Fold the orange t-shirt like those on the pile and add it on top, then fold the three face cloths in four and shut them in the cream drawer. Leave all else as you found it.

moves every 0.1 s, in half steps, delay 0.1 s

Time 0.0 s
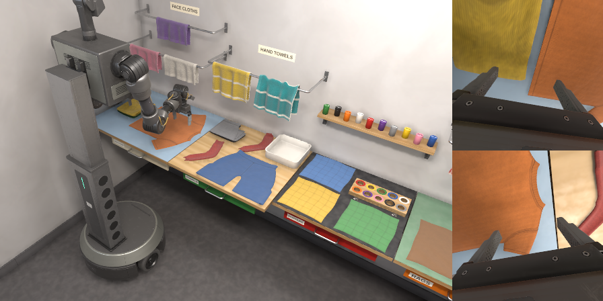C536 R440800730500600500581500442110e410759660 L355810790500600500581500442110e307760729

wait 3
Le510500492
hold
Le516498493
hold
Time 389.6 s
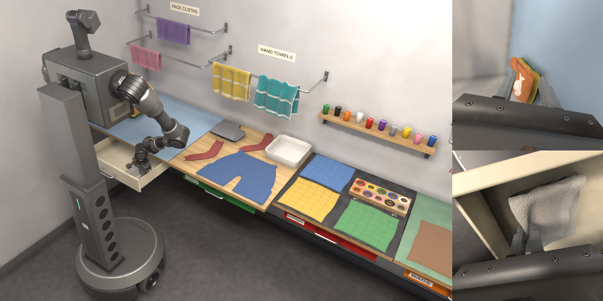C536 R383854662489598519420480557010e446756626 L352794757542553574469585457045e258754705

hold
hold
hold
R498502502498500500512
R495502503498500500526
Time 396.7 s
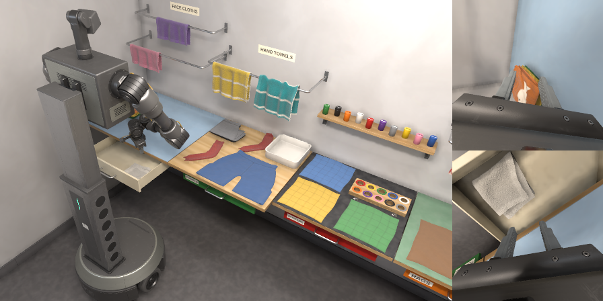C536 R381817679493594534440469574046e445756626 L361788761546555570468584455045e262752712

R542458532513534513500 L539478519497508497500
R540460530514534511500 L541478518495506497500
R542460530516534512500 L541476518495506497500
R540458530516534512500 L541478518494508499500e521484535
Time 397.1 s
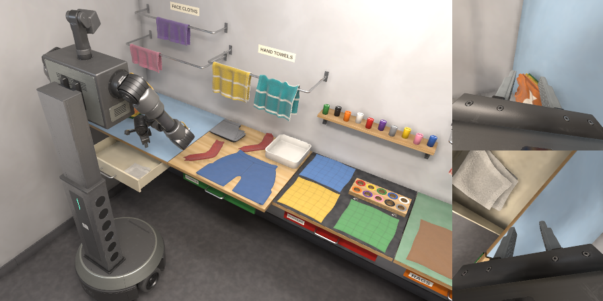C536 R389809686494590544462457582046e452754621 L369784765551555566468583455045e266750718

R542458530514534511500 L539478519494508499500e521484534
R542458530514536511500 L539476519495508497500e524486530
R542458530516536512500 L541476518495508497500
R542460530516534512500 L541478518497506497500
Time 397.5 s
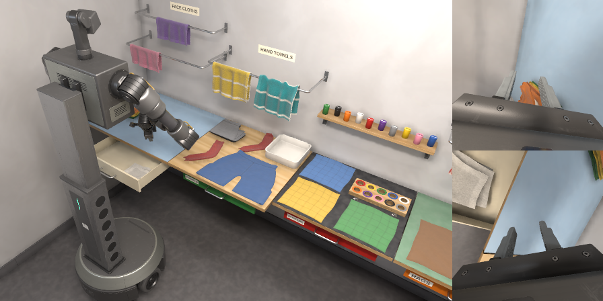C536 R397801692499584554487447584046e458752618 L377779769555557561467582453045e270747725

R544460531514534511500 L541478518497506497500
R545458529514534511500 L541478518494508499500
R543458528516534512500 L539476517494508499500
R542458530516534512500 L539476519495506497500
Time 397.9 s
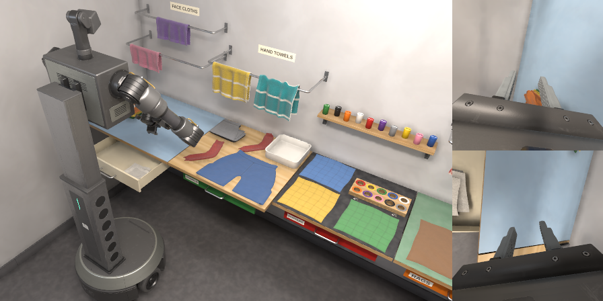C536 R406793698506579561512439578046e464747619 L385775773559558557466581452045e277746729

R544458531514534511500 L541478519495506497500
R543460528514534511500 L541478519497508497500
R540456530514532509500 L537472517497508497500
R527440543511520505500 L519456515501502496500
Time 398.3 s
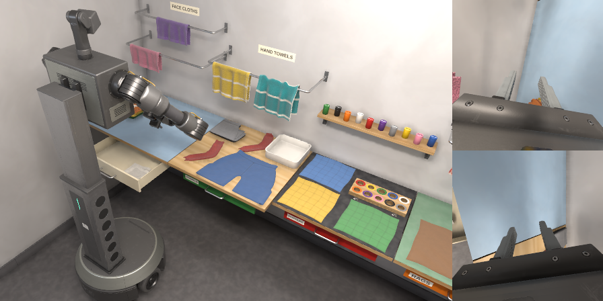C536 R414785704515573566535433566046e470740624 L394770777562558552466580451045e284744733

R509426551508506500500 L498438516507496495500
R502418554507500497500 L483424513512494494500
R501408560507500495500 L479418512513494495500
R500410562507500495500 L482420514512496494500
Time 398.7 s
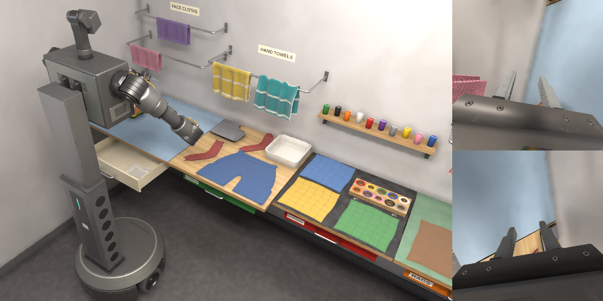C536 R418771714519569570541430558046e459749621 L395759780564554555469583454045e286741736

R502410564508500494500 L484422517512496494500
R504414562508498494500 L486424517512494494500
R504412562507498495500 L486422515513494495500
R501412558507500495500 L485420513512494494500
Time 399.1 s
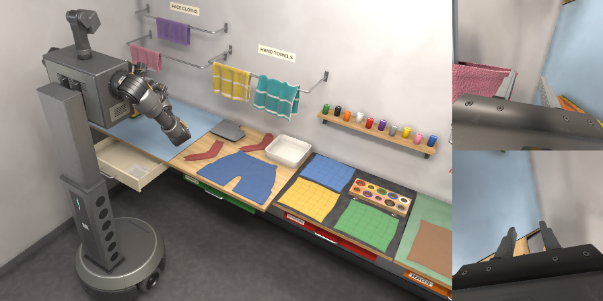C536 R418753727521565573539426555046e445755631 L391743783564547561473588460045e284737739

R499410559507500495500 L481420512512494494500
R500410562508500494500 L482418514512494492500
R502414562507500495500 L484422515513496495500
R503412560507500495500 L484422515512494494500
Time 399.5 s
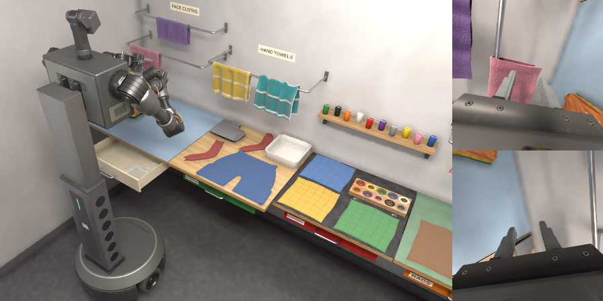C536 R417735739523561576536423552046e437750646 L388727786563539568478592467045e283732743

R501412558507498495500 L484422515512494494500
R501412558509498496500 L483420513512494494500
R501410560509500496500 L483418513513494495500
R501412560507500495500 L482420514512494494500
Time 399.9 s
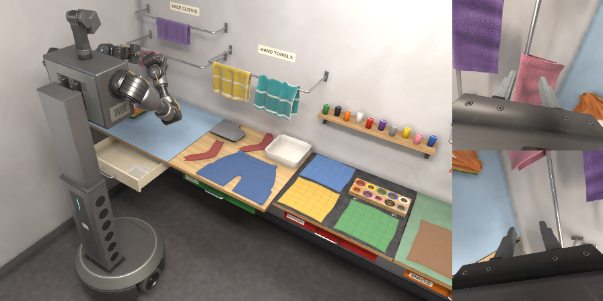C536 R418717751524557579534419548046e432741660 L384711789561531573483595474045e285726748

R503412560507500495500 L486420517512496494500e508454527
R514420555507500495500 L498426528505500497500
R532420548510500494500 L513432542498506500500
R541424544510500492500 L523434550491508502500
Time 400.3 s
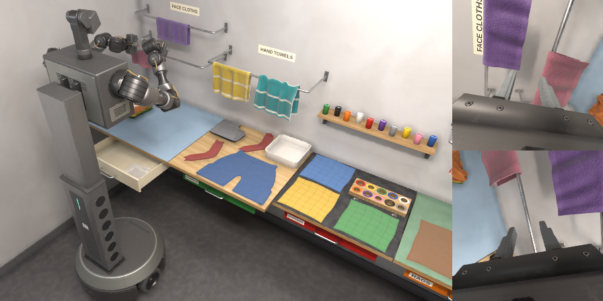C536 R418700763526552582531416544046e430728672 L381695793560523576487597481045e287717753

R546426543512500492500 L525436553491510502500
R543426545512500492500 L525434553491510502500
R541426544510502492500 L521436552493510503500
R539424544510502490500 L521432554493508503500
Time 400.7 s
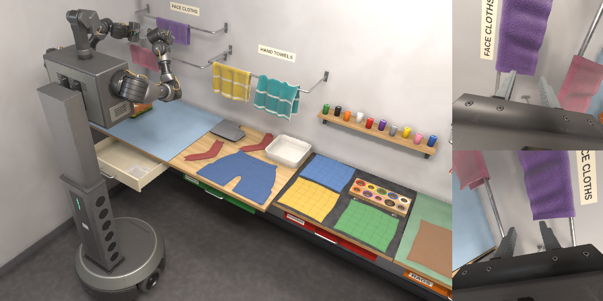C536 R427685773528545585527411538046e432717677 L386682803565528571484596476045e294704759

R542424542512502491500 L521434552491508502500
R542426542512500492500 L523434550491510502500
R542428540510500492500e506442518 L522436548493510503500
R527452527 L513458532496506501500
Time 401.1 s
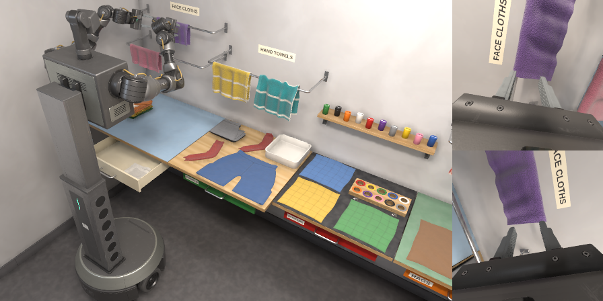C536 R435670782531536588522407531046e436704682 L390668815569533565481594472045e301690762

R510480510 L503482513
hold
L498500500
R500500498502500500500
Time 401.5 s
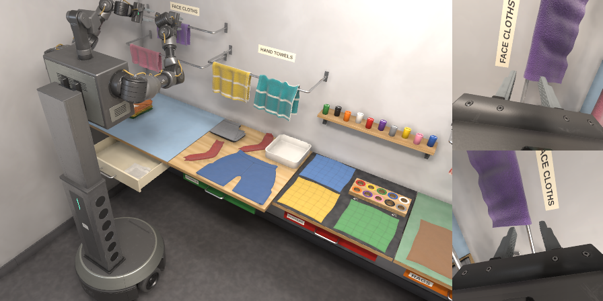C536 R439663786532534589520406529046e435699683 L392663819570535562480593470045e304684762

hold
hold
hold
hold
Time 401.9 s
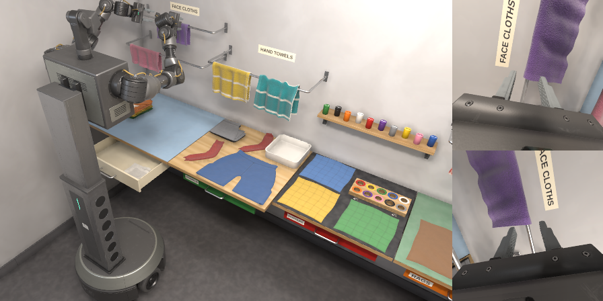C536 R439663786532533589520406528046e436700683 L392663819570535562480593470045e304684762

R496500499 L498498500
hold
L500498500
hold
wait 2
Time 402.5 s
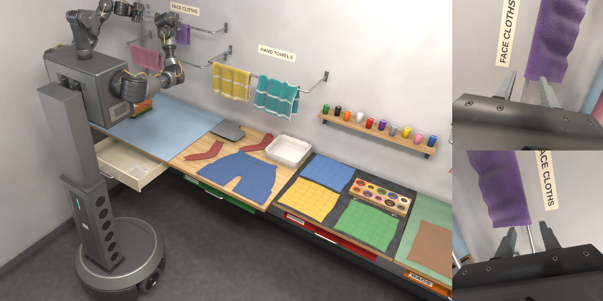C536 R438664786532533589520406528046e436700683 L392663819570535562480593470045e304684762

R508508520498500502500 L513510515498500502500
R515520540495500503500 L525522532495500503500
R523526552493500505500 L533530542495500505500
R523528550 L534530541495500505500
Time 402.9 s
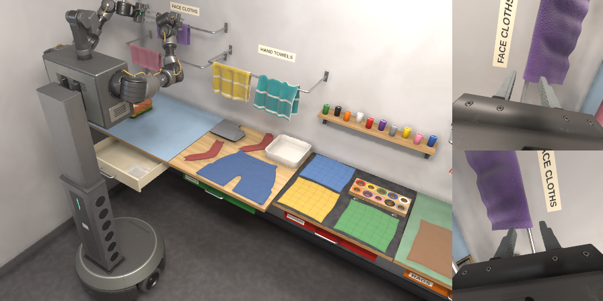C536 R440666791532535588521407530046e435697684 L395666823570537561479592468045e306683762

R517520541497500503500 L528522531
R512514529 L522514519
R509508523 L517508514
R507508522 L519508515
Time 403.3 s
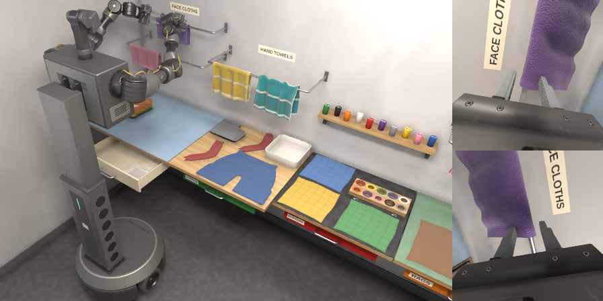C536 R444670799531538587523408532046e433692686 L400670830569540560477591467045e311682762

R509510525 L521510517
R510512527 L523514517
R510512527 L521512517
R507510522500500500497 L519510515500500500497
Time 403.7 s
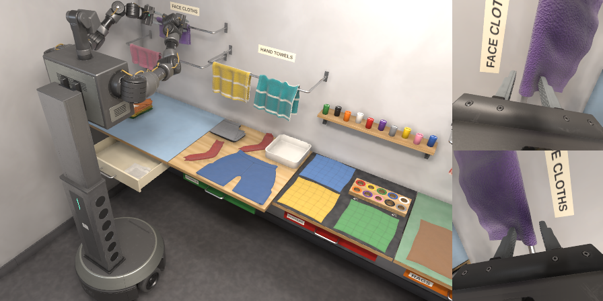C536 R445672804531538587523408532046e431688687 L404673833569540560477591467045e314681761

R504508511 L511508507
R500508500500500500497 L502510498
R497510495 L497510495500500500497
R497510495500500500497 L497510497
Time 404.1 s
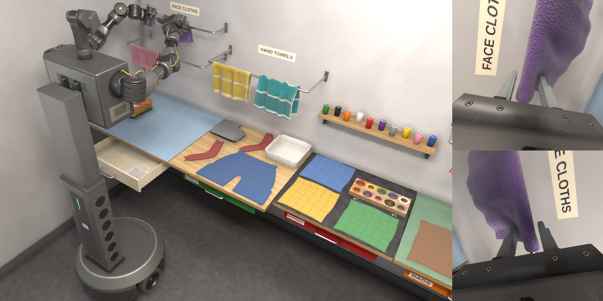C536 R446674806531538587523408532040e430685688 L406675834569540560477591467039e316681761

R498508498 L498506498500500500497
R500504498500500500497
hold
hold
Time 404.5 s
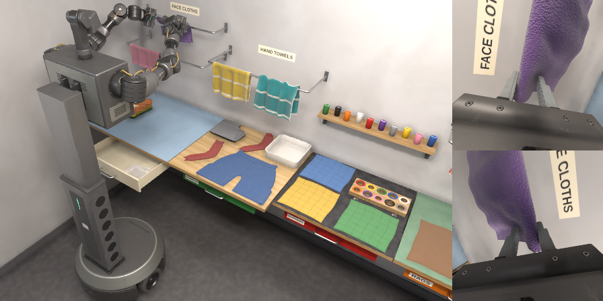C536 R446675806531538587523408532034e430687687 L406675834569539560477591467036e315682761

hold
hold
hold
hold
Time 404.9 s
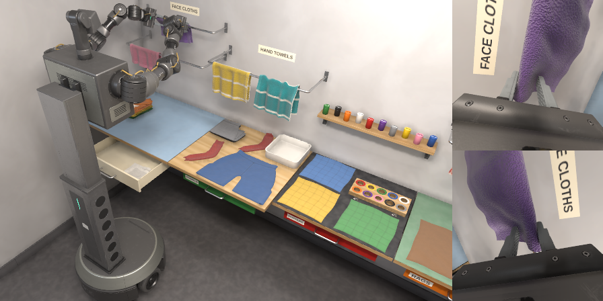C536 R446675806531538587523408532034e430687687 L406675834569539560477591467036e315682761

hold
hold
hold
hold
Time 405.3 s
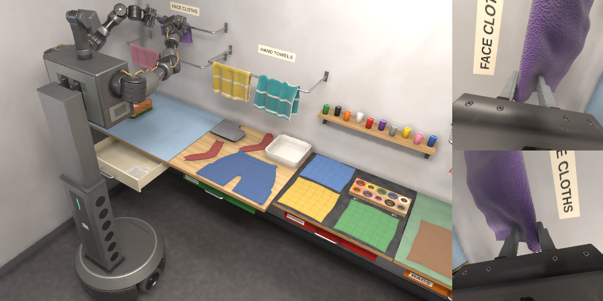C536 R446675806531538587523408532034e430687687 L406675834569540560477591467036e315682761

hold
hold
hold
hold
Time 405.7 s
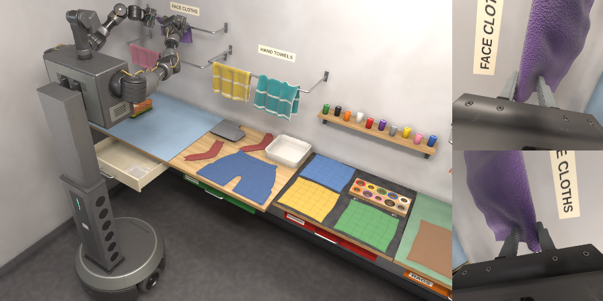C536 R446675806531538587523408532034e430687687 L406675834569540560477591467036e315682761

hold
hold
hold
R500502498
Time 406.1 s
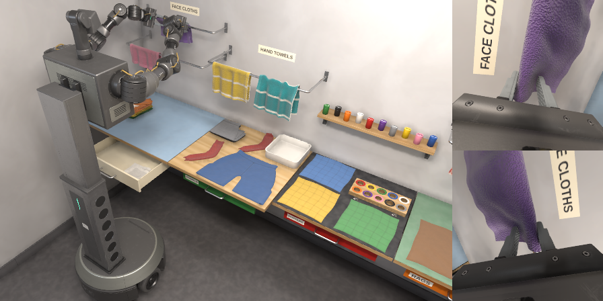C536 R446675806531538587523408532034e430687687 L406675834569540560477591467036e315682761

R497500493 L497498495
R494498490 L494496492
R492498488 L490494490
R492496488500500500497 L491492488500500500497
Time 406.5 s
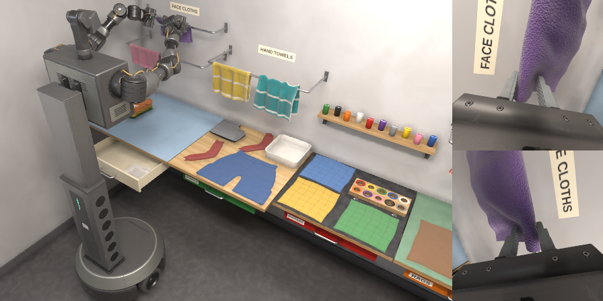C536 R445675805531538587523408532034e431688687 L405675833569540560477591467036e315683761

R495494493 L495492493
R498494498 L500490498
R502492502500500500497 L503488503500500500497
R503490503 L503488503
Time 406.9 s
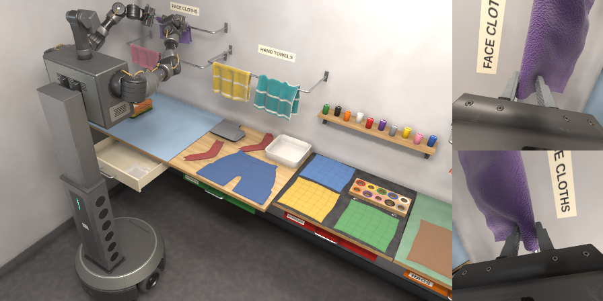C536 R444673804531538587523408532029e431689687 L404674832569540560477591467030e314682761

R502492500500500500497 L502492500500500500497
hold
R498498500500500500497 L500498498500500500497
hold
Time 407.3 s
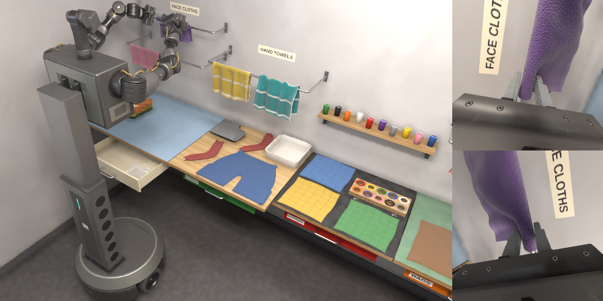C536 R445672804531538587523408532023e431687687 L405672832569540560477591467024e315681761

R500500500500500500497 L500498500500500500497
hold
R500500498500500500497 L500498500500500500497
hold
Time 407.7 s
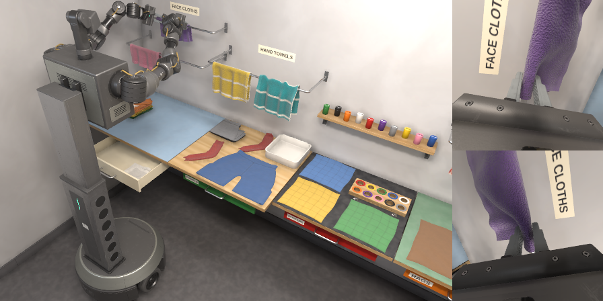C536 R444672805531538587523408532018e431687687 L405672832569540560476591466019e315681761

R500500498500500500497 L500498500500500500497
hold
hold
hold
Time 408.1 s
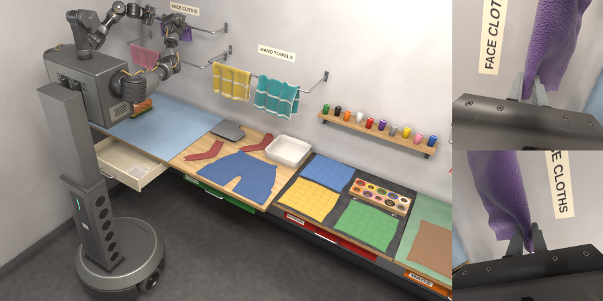C536 R444672805531538587523408532017e431687687 L405672832569540560476591466018e315680761

hold
hold
R499498496 L498496498
R500498492 L495496497
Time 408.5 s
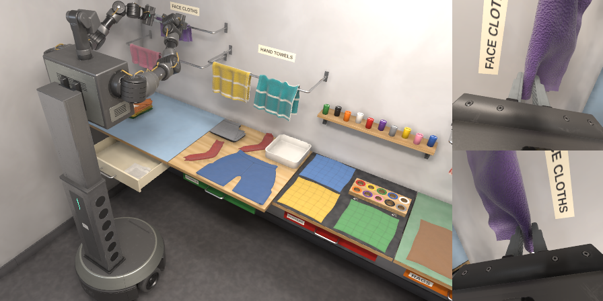C536 R444672805531538587523408532017e431687687 L405672832569540560476591466018e315680761

R498496489 L493494494
R497496485 L490492491
R495494485 L490492490
R496494483 L488490489
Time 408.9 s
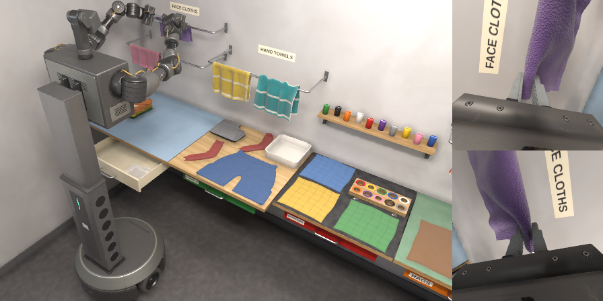C536 R445672804531537587523408531017e431688687 L404672832569540560476591466018e314681761

R494494482 L488490489
R493496484 L490492490
R495496487 L492492490
R495498487 L492494492500500498497
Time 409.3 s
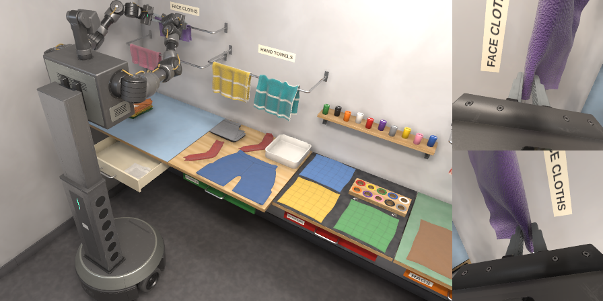C536 R444671801531537587523408531017e432690687 L402671831569540560476591466018e313681762

R495498487 L492494492
R495498487 L490492491
R495498487 L488492489
R497498487498500500497 L488492489
